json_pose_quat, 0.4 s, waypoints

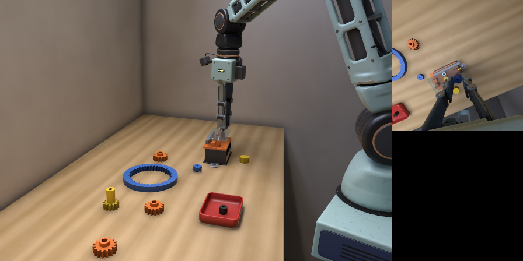R 465 -108 105, 0 0 -100, 18 -98 0, 24. Base. Camera -37 765 397, 54 -78 -31, -82 -58 3
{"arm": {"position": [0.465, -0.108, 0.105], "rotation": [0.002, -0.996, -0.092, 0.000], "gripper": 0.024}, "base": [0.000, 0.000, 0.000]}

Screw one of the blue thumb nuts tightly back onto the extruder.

{"arm": {"position": [0.464, -0.107, 0.103], "rotation": [0.002, -0.943, -0.333, 0.002], "gripper": 0.039}}
